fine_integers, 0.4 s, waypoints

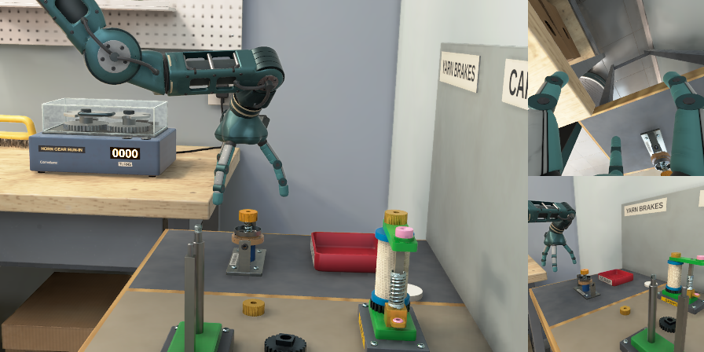R 537 32 72, 0 0 -100, 21 -98 0, 148, tips 0 -84 153, 73 42 153, -73 42 153. Camera 105 -1197 365, 36 91 -20, 93 -36 3
53653,3233,7233,31243,3281,-2,14780,0,-8412,15255,7268,4196,15261,-7268,4196,15261

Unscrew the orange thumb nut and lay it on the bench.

53422,2360,8122,31356,1915,-7,13357,0,-7212,15255,6268,3596,15261,-6268,3596,15261
